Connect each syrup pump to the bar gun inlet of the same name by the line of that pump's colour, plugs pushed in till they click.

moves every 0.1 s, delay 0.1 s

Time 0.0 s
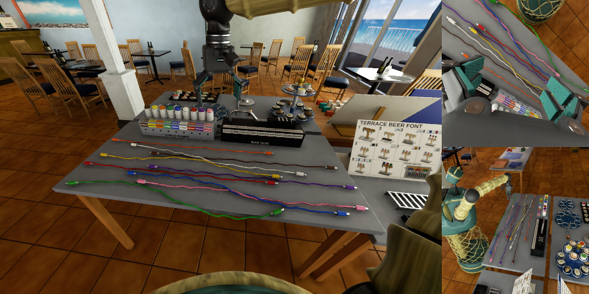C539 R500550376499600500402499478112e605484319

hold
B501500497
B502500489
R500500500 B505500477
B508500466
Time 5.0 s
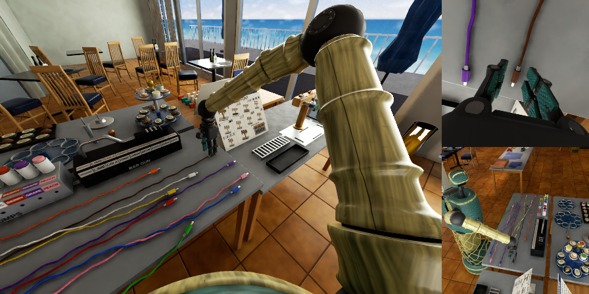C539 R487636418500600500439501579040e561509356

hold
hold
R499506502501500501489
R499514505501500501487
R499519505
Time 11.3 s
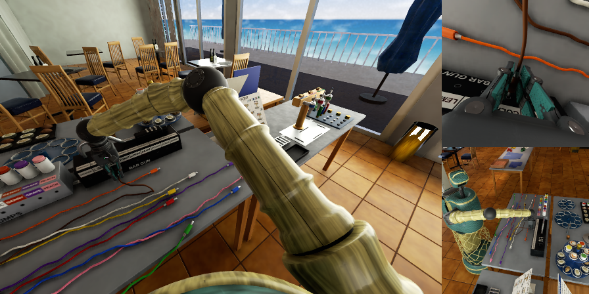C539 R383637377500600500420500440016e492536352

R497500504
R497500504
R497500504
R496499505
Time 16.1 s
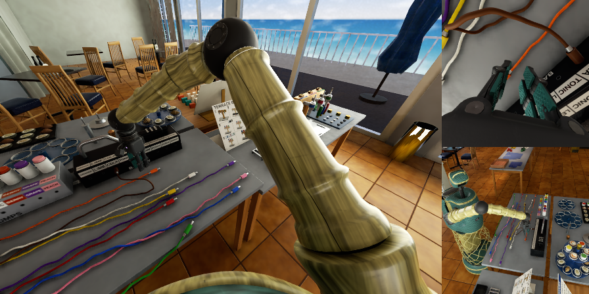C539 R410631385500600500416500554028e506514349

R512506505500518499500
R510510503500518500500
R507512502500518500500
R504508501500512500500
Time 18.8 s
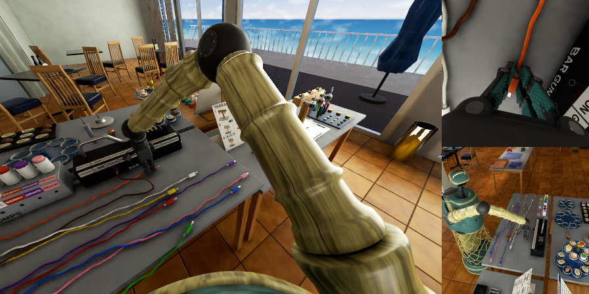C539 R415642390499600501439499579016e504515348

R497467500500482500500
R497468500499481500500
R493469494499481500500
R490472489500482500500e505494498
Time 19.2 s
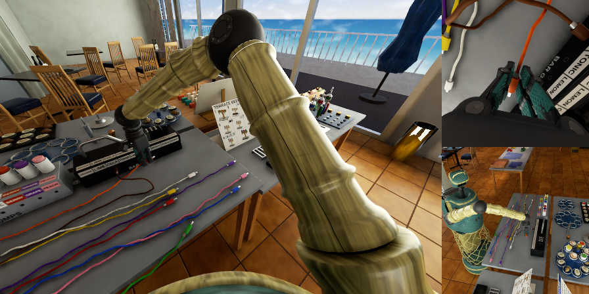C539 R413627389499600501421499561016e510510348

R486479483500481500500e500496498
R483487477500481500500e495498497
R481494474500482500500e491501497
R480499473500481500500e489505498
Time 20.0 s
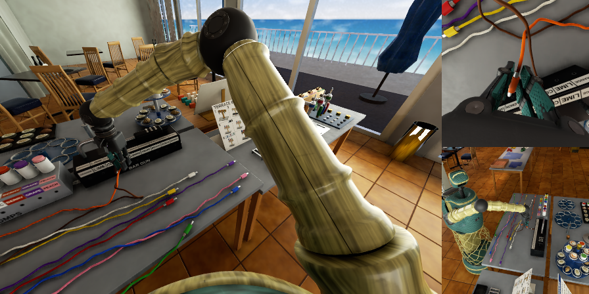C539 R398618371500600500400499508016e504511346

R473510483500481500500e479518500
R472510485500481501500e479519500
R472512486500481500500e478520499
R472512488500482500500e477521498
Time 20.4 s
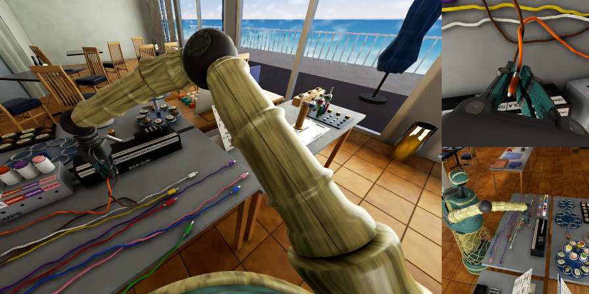C539 R386622364500600500402500479016e495519346

R471512488500482501500e477520496
R471513489500482501500e477523496
R472515493500483500500e476525495
R473519497500485500500e476527495
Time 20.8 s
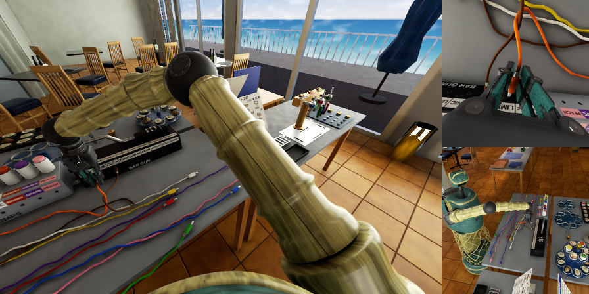C539 R371629359500600499414500449016e481532344

R479520503501491501500e482525498
R486518508e489526503
R494510507e496517504
R499504503500501500500
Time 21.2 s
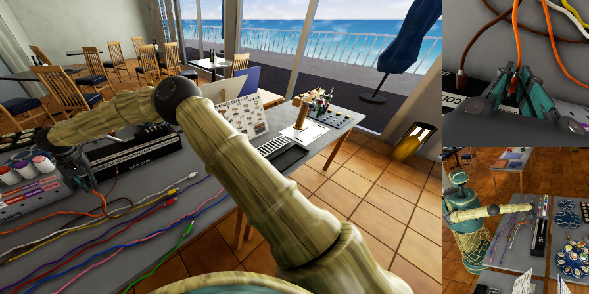C539 R364636360500600500420500440016e476541344

hold
hold
hold
hold
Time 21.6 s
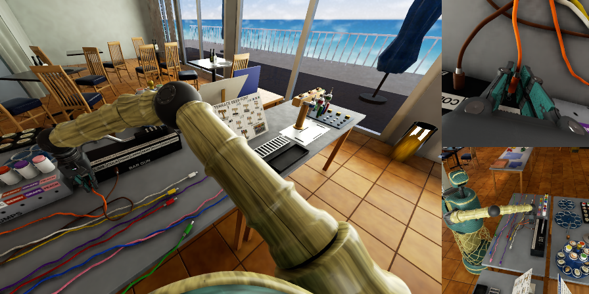C539 R363637361500600500420500440016e476542344

R500499499
hold
hold
R500500500
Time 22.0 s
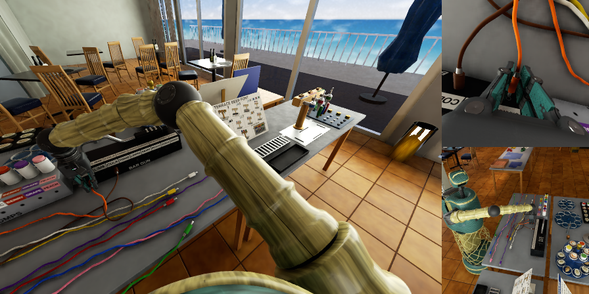C539 R363637361500600500420500440016e476542344

hold
hold
R498501501
R497501502
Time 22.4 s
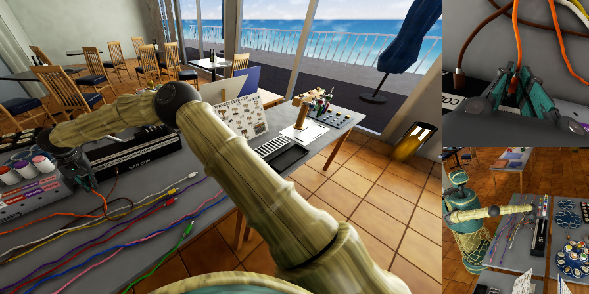C539 R363637361500600500420500440016e476542344

R496501502
R497500503e500509503
R497500504e501512505
R497500504e501510504
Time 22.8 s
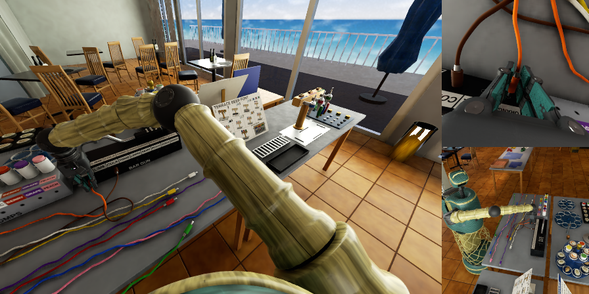C539 R362637362501600500420500440016e475545344

R497500503e500507502
R497499503
R497500504
R496500505
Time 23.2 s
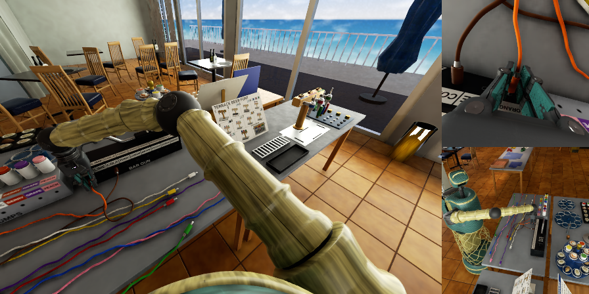C539 R361638364501600500420500440016e474549345

R496500505
R496500505e500509502
R495500506e502513504
R495500507e500511503
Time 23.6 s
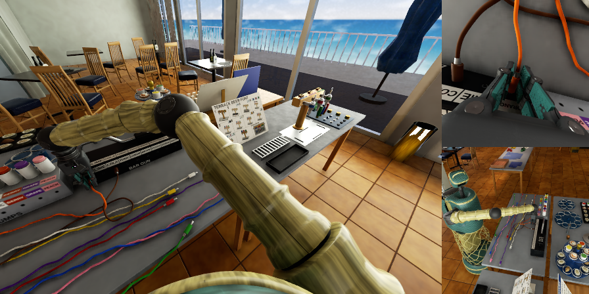C539 R360638365501600500420501441016e473551345

R495500507
R496500505
hold
hold
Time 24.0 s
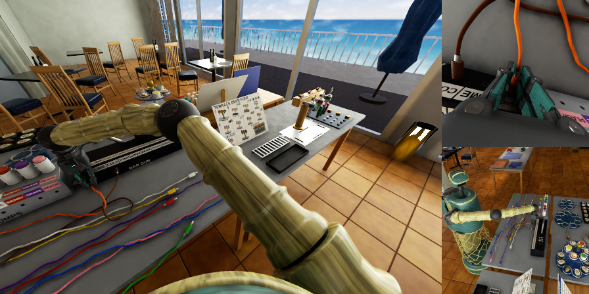C539 R359638366501600499420501441016e473554346

R499500501
R500500499
R501500499
hold
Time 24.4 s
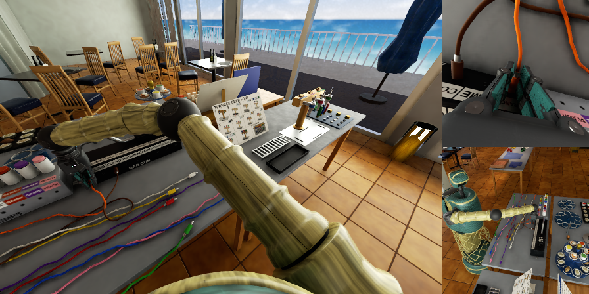C539 R359638365501600500420500440016e474553346

hold
hold
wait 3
R500500499500500500512
hold
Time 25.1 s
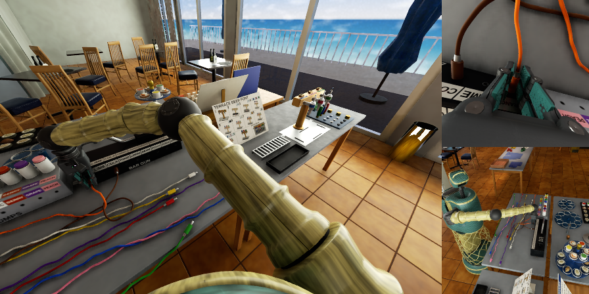C539 R359638365500600500420500440016e474552346

hold
hold
R502495498
R506486493
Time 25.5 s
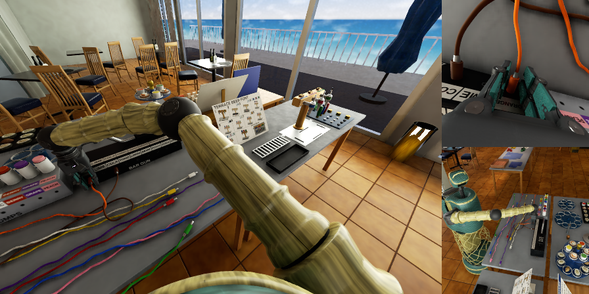C539 R360637365500600500420500440028e475552346

R514480491500502500500
R526480494500508500500e526475511
R535486499500514500500e533475515
R540493505499517500500e536478516
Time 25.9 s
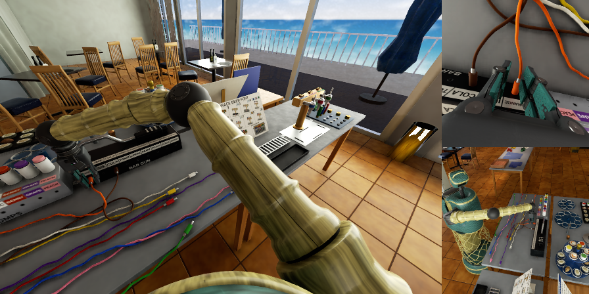C539 R370630362500600501413500450028e485541350

R541498508499518500500e536479514
R542501508499519499500e535482512
R542501509500518499500e534483511
R541501508500518500500e534482509
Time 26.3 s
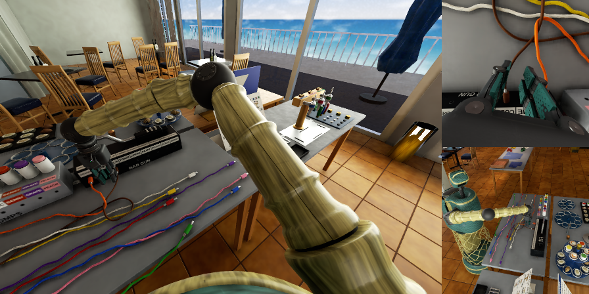C539 R386629365500600500404500472028e497534354

R541500509500518500500e534482507
R542500508499518499500e533484506
R542500509499518499500e533484505
R541500509500518499500e532484503
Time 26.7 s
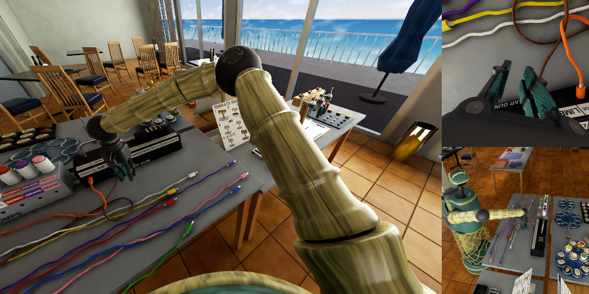C539 R406630369500600500400500503028e516525358

R541500508500518499500e532484502
R541500508499518500500e532485501
R541500509500518500500e532485500
R541501508500518499500e531486499
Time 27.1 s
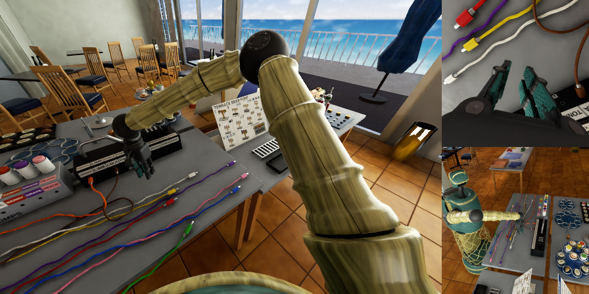C539 R422630372499600500404499527028e527519359

R541500508500518499500e530486497
R541500508500518499500e530486496
R541500508500517500500e530487496
R541501509499517500500e530488496
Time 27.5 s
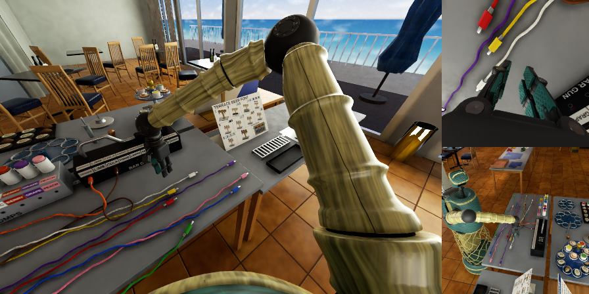C539 R441630376500600500415500552028e540513358

R541501509499518499500e529489495
R540504508500518499500e527490494
R535508506500516499500e522493495
R525513505500513500500e512498499
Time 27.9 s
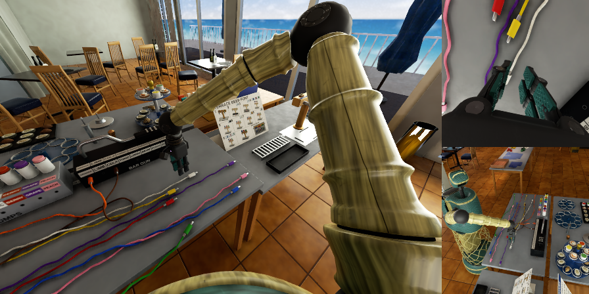C539 R459632379500600500432500573028e554508355

R514514503500510499500e503501501
R505508501e499501501
hold
hold
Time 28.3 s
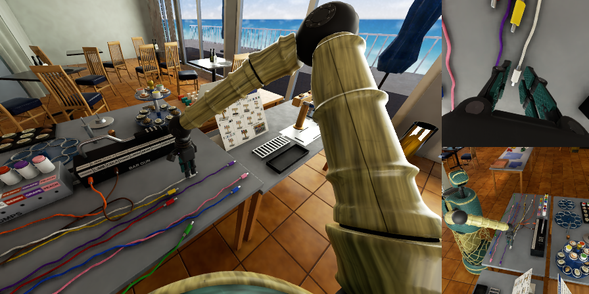C539 R464636380500600500441500581028e557508355

hold
R498507503501500501500
R497514505
R498517504
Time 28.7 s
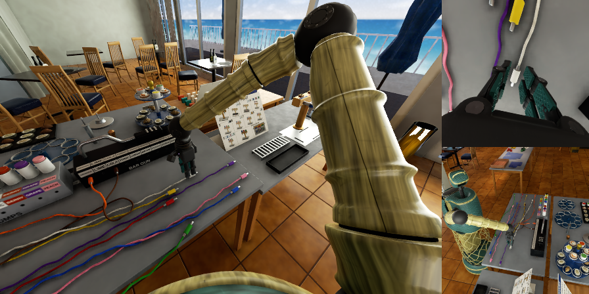C539 R464638381500600501441499581028e556508356

R499518502
R499515501e496508505
R499512500e498507504
R500508500e498504502
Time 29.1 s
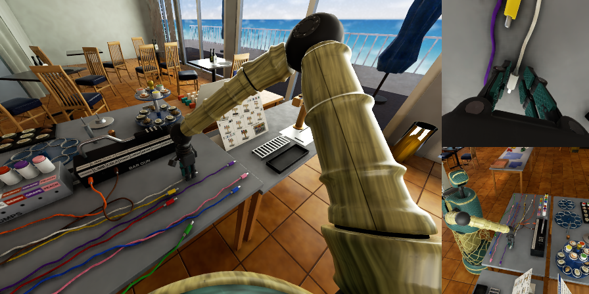C539 R463645382499600500441499581028e553512358

R500505500e499502501
Re500501501
R500501499500501500472
hold
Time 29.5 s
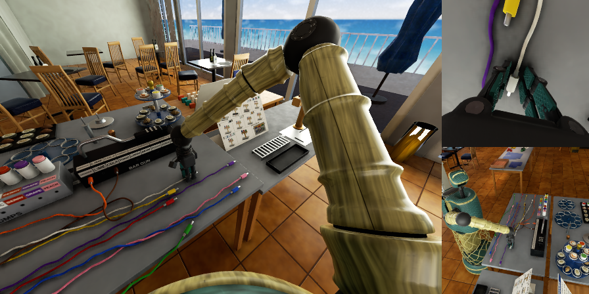C539 R463647382499600501441499581028e552513359

hold
hold
hold
hold
R498488500500499500500
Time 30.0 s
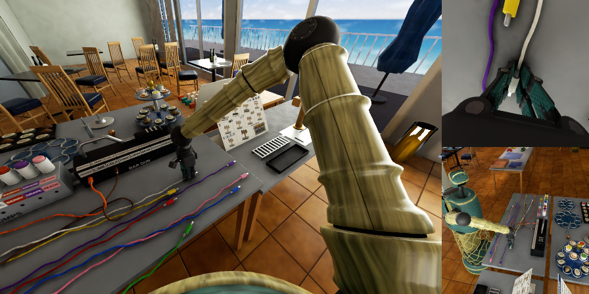C539 R463647382499600501442499581016e552513359

R495475500500497500500e507490494
R491468500500491500500e509491495
R488469499500485500500e507495497
R485470499500482500500e504497498
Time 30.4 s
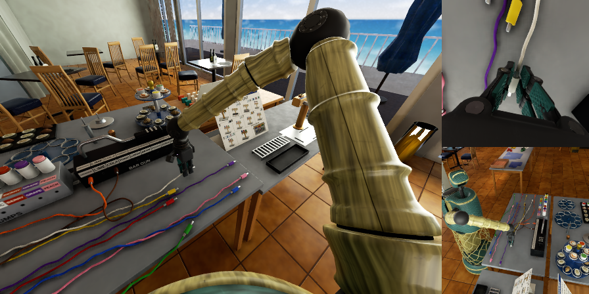C539 R460637382499600501434499575016e555510357

R482471499500481500500e501499499
R478474499500481500500e495501500
R475479498500481500500e490503502
R472483497500481500500e485505503
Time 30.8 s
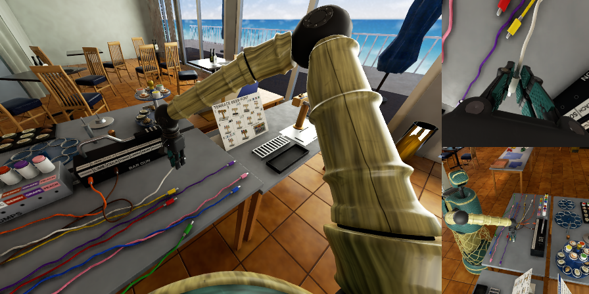C539 R452624382499600501415499553016e555509356

R470486497500481500500e481506504
R468491497500481500500e478509505
R467495496500482500500e476511505
R466497496500482500500e475512504
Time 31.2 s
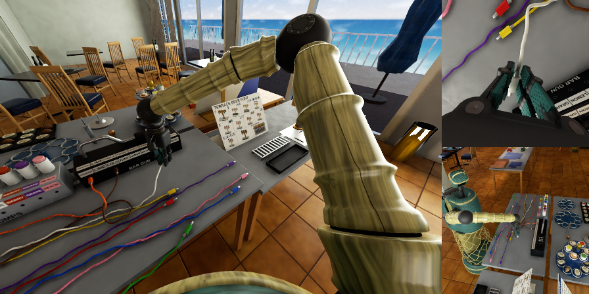C539 R439619381500600500403500526016e547512358

R466498496500481500500e475513504
R467500496500481501500e475513504
R467502496500481501500e474514503
R466503496500481500500e472516503
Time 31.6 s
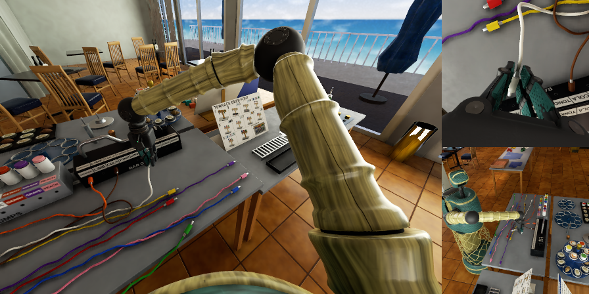C539 R424619379500600500400500497016e536518360

R467505497500482500500e472517503
R468508498500482500500e473518502
R469512499500481501500e473520502
R471516501500481501500e475522502
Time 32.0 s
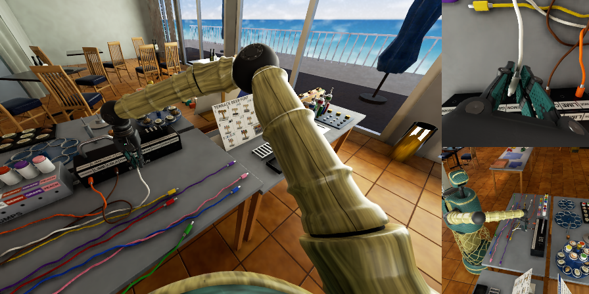C539 R409622378500600499405500469016e523525361

R474520503501482500500e476524502
R478524506501483500500
R480526509500485501500
R484524511500491501500
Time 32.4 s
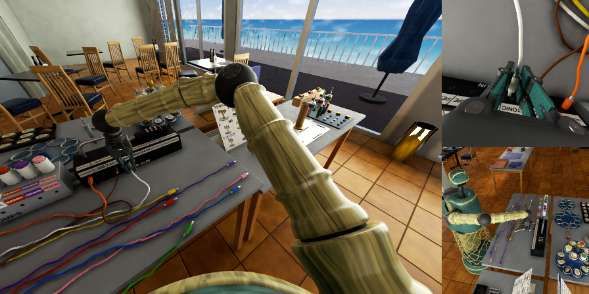C539 R398631380501600500417500444016e512536362

R488520510
R494511507
Re499505501
hold
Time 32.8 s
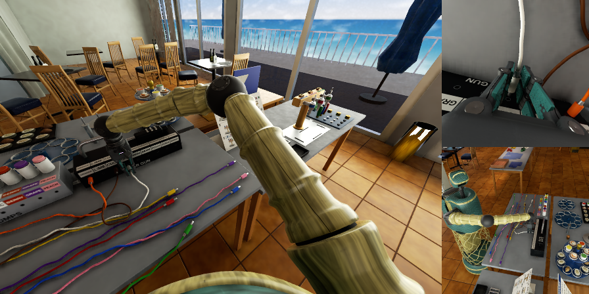C539 R394638384500600500420500440016e506544362

hold
hold
hold
R498499501
R497499502
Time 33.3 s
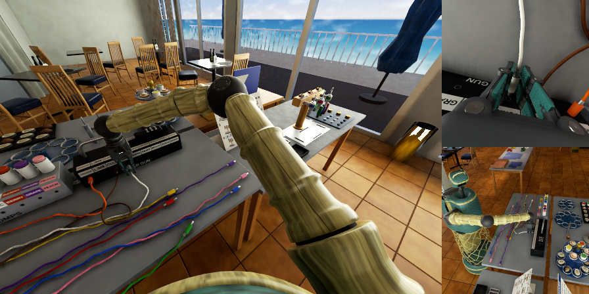C539 R394638384500600500420500440016e506544362

R496499502
R497499503
R498500504
R498500504
